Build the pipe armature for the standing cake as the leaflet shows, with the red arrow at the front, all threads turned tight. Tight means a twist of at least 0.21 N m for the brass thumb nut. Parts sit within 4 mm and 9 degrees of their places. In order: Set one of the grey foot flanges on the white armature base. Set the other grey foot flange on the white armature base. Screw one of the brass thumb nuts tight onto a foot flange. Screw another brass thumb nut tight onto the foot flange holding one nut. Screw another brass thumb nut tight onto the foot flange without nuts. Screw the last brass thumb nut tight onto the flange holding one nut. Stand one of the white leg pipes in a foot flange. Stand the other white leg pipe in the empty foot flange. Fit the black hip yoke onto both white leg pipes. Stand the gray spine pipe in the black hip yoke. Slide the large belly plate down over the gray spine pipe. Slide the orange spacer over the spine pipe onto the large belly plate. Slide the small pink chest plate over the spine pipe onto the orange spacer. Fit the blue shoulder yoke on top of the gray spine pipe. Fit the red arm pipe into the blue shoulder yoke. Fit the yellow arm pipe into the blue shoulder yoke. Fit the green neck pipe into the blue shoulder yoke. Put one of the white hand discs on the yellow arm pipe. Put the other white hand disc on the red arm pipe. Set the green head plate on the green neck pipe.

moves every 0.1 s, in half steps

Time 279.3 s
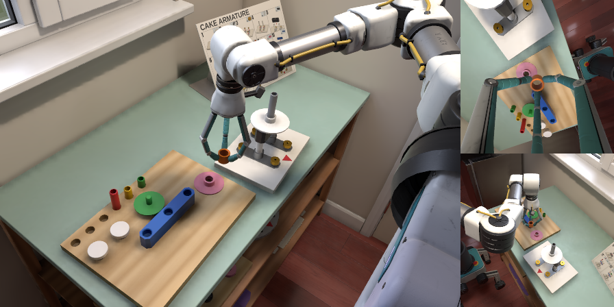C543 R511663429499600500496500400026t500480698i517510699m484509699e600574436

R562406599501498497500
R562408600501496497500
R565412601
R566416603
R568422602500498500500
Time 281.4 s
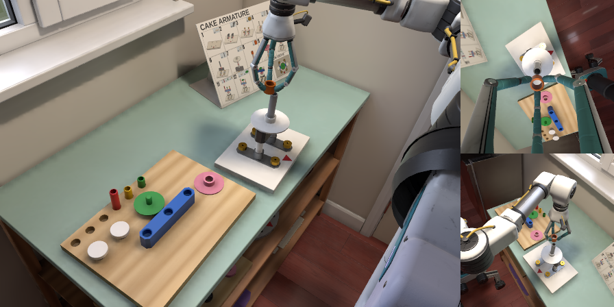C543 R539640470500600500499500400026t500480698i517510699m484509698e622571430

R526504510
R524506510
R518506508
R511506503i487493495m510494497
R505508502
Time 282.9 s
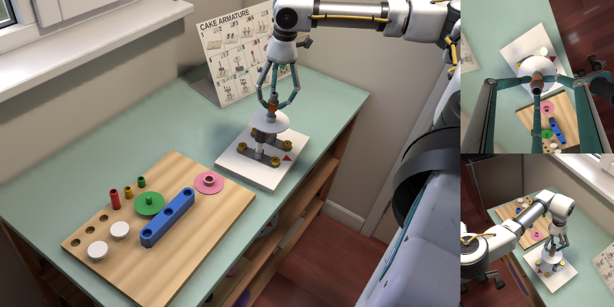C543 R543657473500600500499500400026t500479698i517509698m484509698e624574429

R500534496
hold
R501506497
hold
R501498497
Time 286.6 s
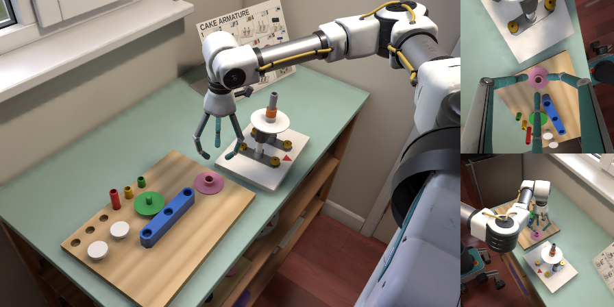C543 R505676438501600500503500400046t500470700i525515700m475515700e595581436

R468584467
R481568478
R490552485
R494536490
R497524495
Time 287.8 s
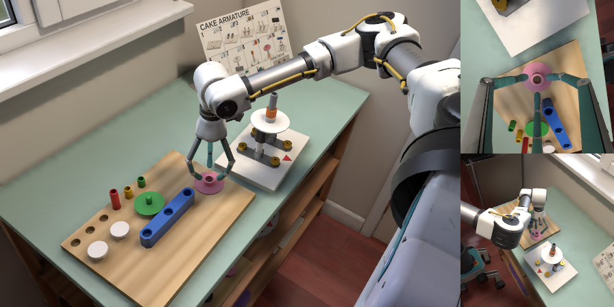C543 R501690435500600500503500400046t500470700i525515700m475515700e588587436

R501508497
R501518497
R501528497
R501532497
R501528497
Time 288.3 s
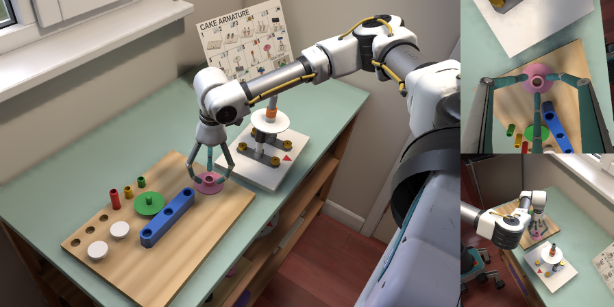C543 R501694435500600500503500400046t500470700i525515700m475515700e587589436

R501522497
R501512497
hold
hold
Rt500503500i497498500m503498500
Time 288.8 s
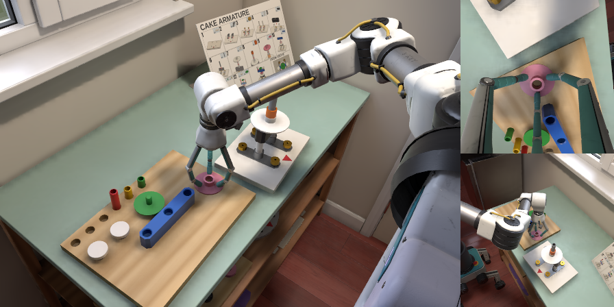C543 R501697435500600500503500400045t500471700i525515700m475515700e587590436

Rt500509500i492495500m507496500
Rt500501500i498499500m502499500
Rt500506499i493496498m508496498
Rt500503500i498499500m502499500
Rt500505500i496498500m503498500
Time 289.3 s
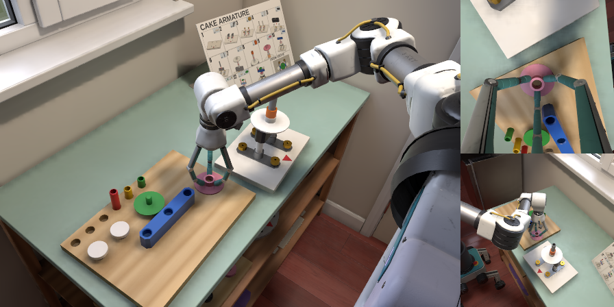C543 R501697435500600500503500400031t500478700i519511699m481511699e587590436

Rt500501499i497498499m503498499
Rt500505498i492495497m509495497
Rt500509497i487492495m514492495
Rt500510497
hold
hold
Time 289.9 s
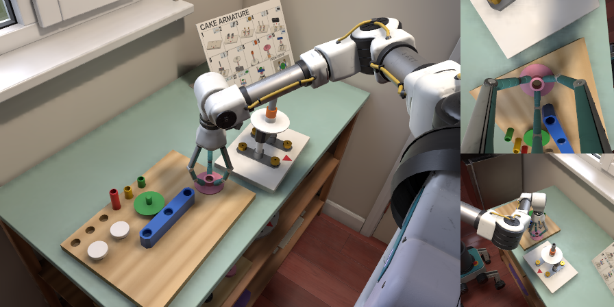C543 R501697435500600500503500400028t500479698i517510699m482510699e587590436

R501484497
R502466499
R507432505
R517404514500498500500
R528380526e548450503
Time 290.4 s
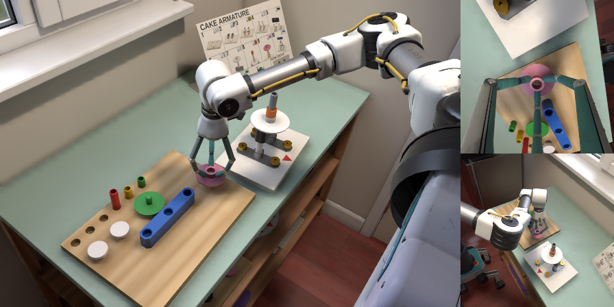C543 R502687436500600500504500400028t500479698i517510699m482510699e589587436

R536368535e554442502
R545366544500498500500
R552368549500498500500
R557370553500496500500
R561372556
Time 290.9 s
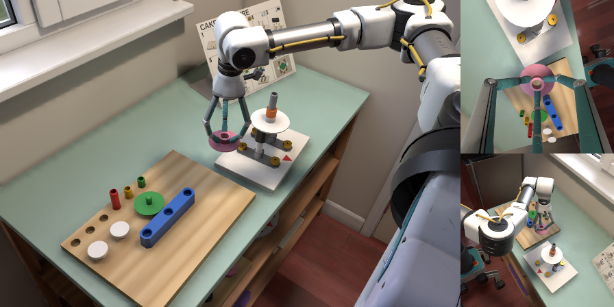C543 R511663446499600500505500400028t500479698i517510699m482510699e601577436

R565376560499496498500
R568382561
R568396561
R566412557500498500500
R561436553
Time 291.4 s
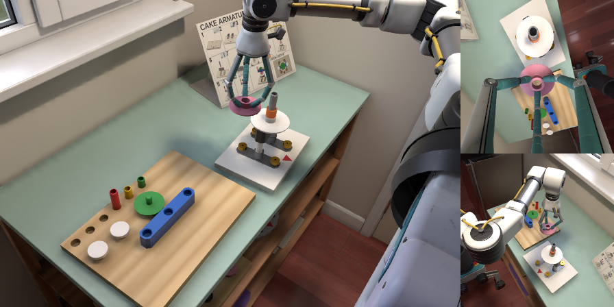C543 R522644456499600500507500400028t500479698i517510699m482510699e612572434

R556456547502498499500
R545476537
R538490527
R526500518i487494496
R519504510
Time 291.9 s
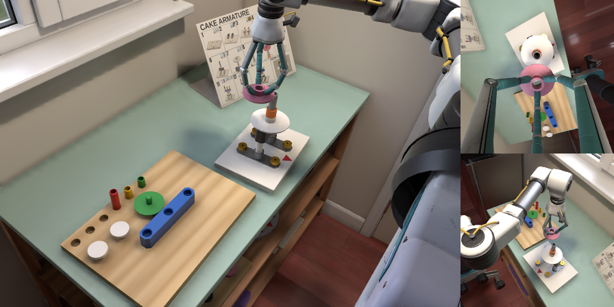C543 R531639464500600500508500400028t500479698i517510699m482510699e618572432

hold
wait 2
R501498497
hold
hold
R512500505
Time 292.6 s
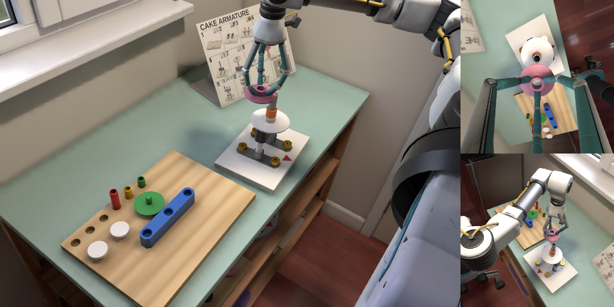C543 R533640465500600500508500400028t500479698i517510699m482510699e618572431

R526502513
R539504522
R544504526
R545504528
R541504525
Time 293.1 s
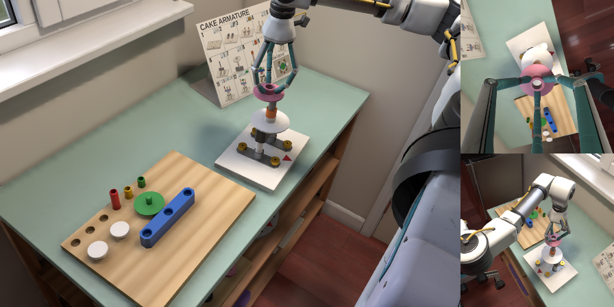C543 R539641470500600500508500400028t500479698i517510699m482510699e622572430

R533506518
R526506513t500508498i487493495m514493495
R515506506
R508506502
R503508498
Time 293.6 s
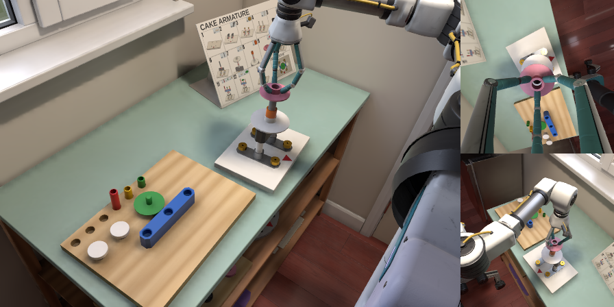C543 R543643473500600500508500400028t500479698i517510698m482510699e625573429

R501512497
R501520497
R500532496
R500544496
R500552496
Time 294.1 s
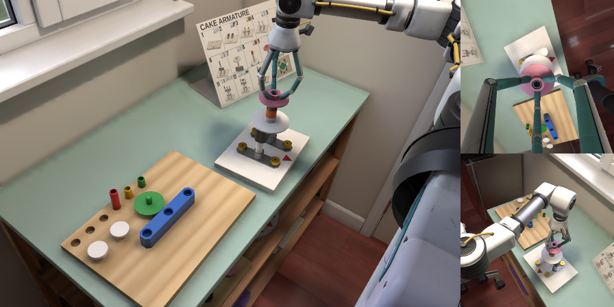C543 R543649473500600500508500400028t500479698i517510698m482510699e625573429

R501552497
R501546497e497502504
R501532497
hold
hold
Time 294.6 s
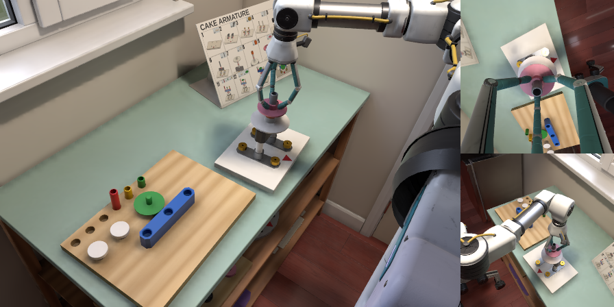C543 R543656473500600500508500400028t500479698i517510698m483510699e625574429

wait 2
Rt500506499i490495497m510495497
Rt500502499i497498499m503498499
Rt500499500i501500500m499500500
Rt500499500i501501500m499501500
Rt500498500i501501500m499501500
Rt500498500i502501500m498501500
Rt500495500i505503500m496503500
Rm495503500
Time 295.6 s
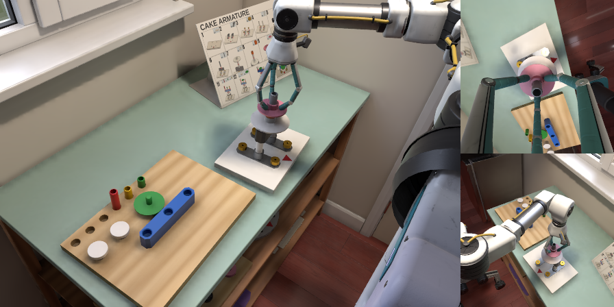C543 R544657473500600500508500400039t500473699i522513699m478513699e625574429

Rt500497501i504502501
Rm498501501
hold
Rt500499500
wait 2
R500482496t500495500i505503500m496502500
R500464496500502500500t500494500m495503500
R496430493500510500500i504503500
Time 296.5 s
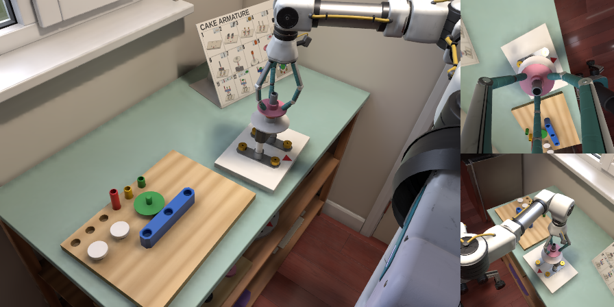C543 R543655473500600500507500400054t500466700i529517700m472517700e625574429

R490406487500522500500i502501500m498501500
R473398467500536500500
R451410445500548500500
R427438422500560500500
R411468405500570500500e450490521
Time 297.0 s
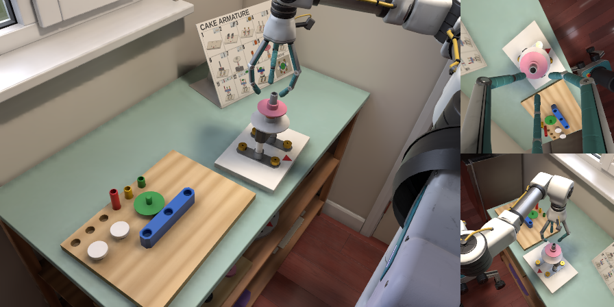C543 R537639466499600501484500401057t500465700i531518700m470518700e622572430

R404496400499576498500
R402516397500580500500
R405530399498582501500
R410538404498582501500e434502521
R415544408498582501500
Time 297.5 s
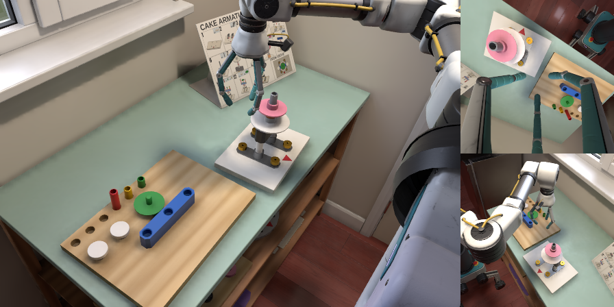C543 R519642448500600501438501422057t500465700i531518700m470518700e610571434

R416548410500582500500
R418550410500582500500
R418554410500582500500
R419558412501582502500
R418562415501582502500e414520506
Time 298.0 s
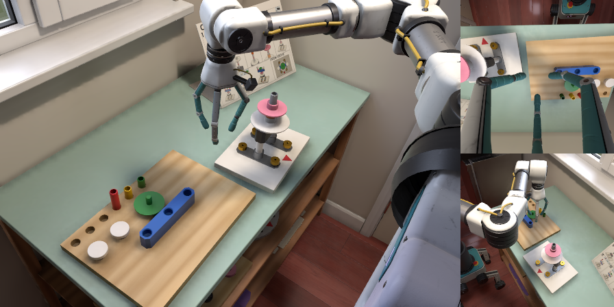C543 R503652431501600500406501465057t500465700i531518700m470518700e594574437

R420566414499582503500
R419570412499582503500
R418576410498582501500
R418582410500580500500
R422582417500574500500
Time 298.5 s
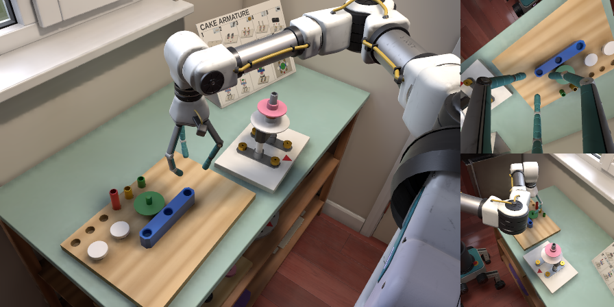C543 R488666415501600500402501518057t500465700i531518700m470518700e575580436

R429580425501566502500
R443574438501554502500
R456564449501542502500
R468552463501528502500e463528486
R478542473501518502500
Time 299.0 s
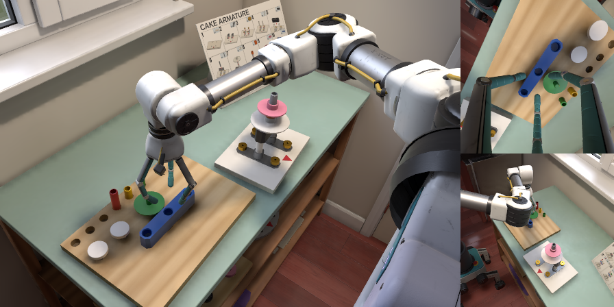C543 R477679404501600500413501550057t500465700i531518700m470518700e561589433

R489532483
R494522490
R497512495
hold
R501502497
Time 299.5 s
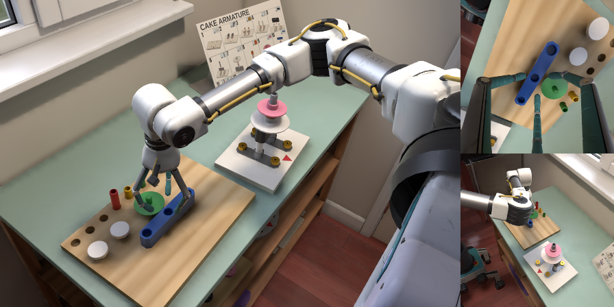C543 R475685402500600500416500555057t500465700i531518700m470518700e559591432

R501500497
hold
hold
R501510497
R501522497
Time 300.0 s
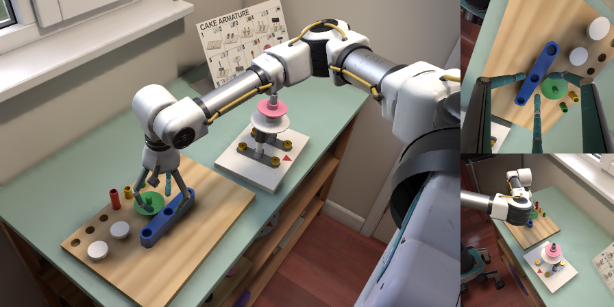C543 R475686402500600500416500555057t500465700i531518700m470518700e559591432

R503534496
R501538497
R501532497
R501524497500500500500
hold
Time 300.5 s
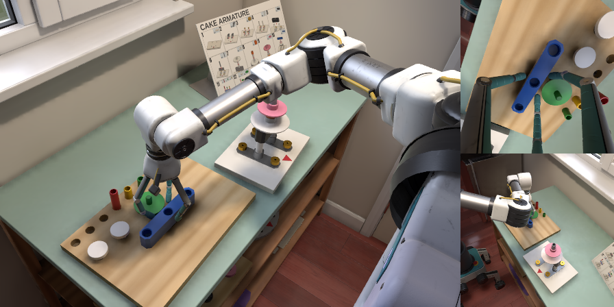C543 R475692402500600500416500555057t500465700i531518700m470518700e558594431

hold
hold
Rt500503500i497499500m503498500
Rt500509500i493496500m508495500
Rt500505500i491495500m505497500
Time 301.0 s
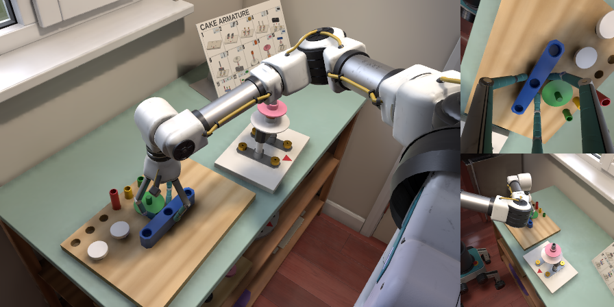C543 R475693402500600500416500555046t500471700i526515700m475515700e558595431

Rt500505500i496497500m505497500
Rt500503499m503498499
Rt500507498i494496498m508495498
Rt500511497i488492496m512492496
Rt500512497i487491495m512491496
Rt500512497i491492497m508492497
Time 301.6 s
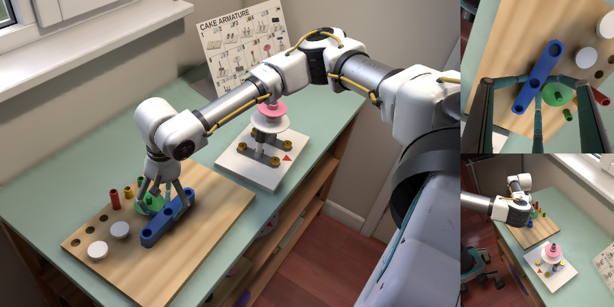C543 R475693402500600500416500555035t500472699i518513698m482513698e558595431

Ri495492498m505492498
Ri496492498m504491498
hold
Ri497491498m504490498
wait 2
R501484497i498490498m503490498
R503466501
R513438516
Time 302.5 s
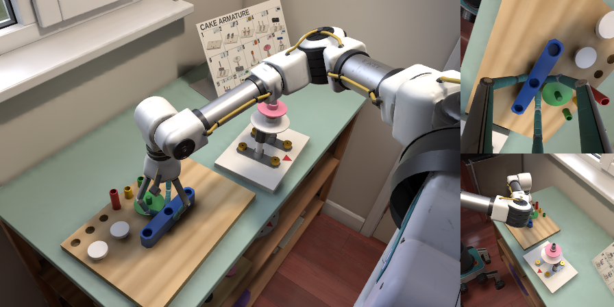C543 R475692402500600500416500555035t500471699i518512698m482512698e559594431

R527414533e544450521
R543398554i498491499m502490498
R555392570
R564394579500498500500
R568398586i499491498m501490498
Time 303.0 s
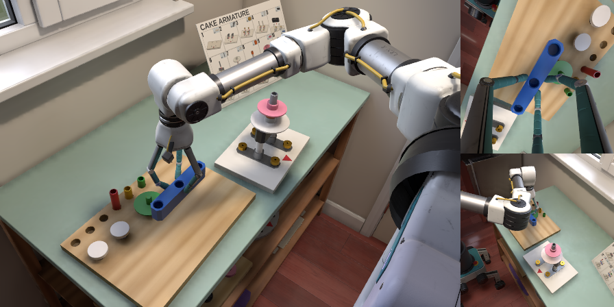C543 R481676411500600500416500555035t500471699i518512698m482512698e570585435

R572402588
R573404590499498498500
R574408592i492494497m509494497e587454504
R575410593
R576412595500498500500
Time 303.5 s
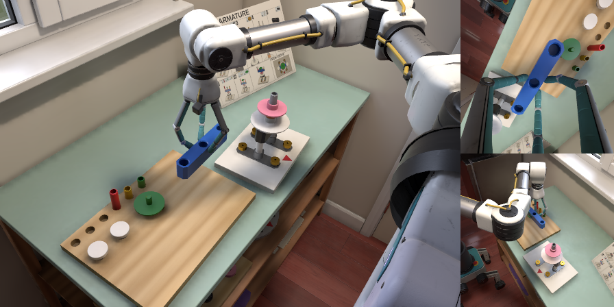C543 R496657430500600500415500553034t500472699i517513698m484513698e587576437

R578414596i494492497m506491497
R579418598502498499500
R581420597502498499500
R582424599i496492498m505491498
R582426599500498500500
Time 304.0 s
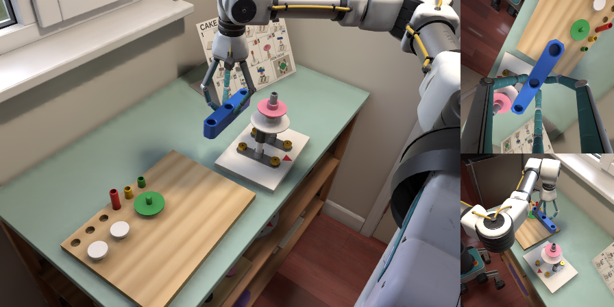C543 R509643448500600500415500552033t500471699i516513697m484512698e602571436

R586432601
R586440601e546486488
R583452596501498497500e539488488
R578466587
R568486570
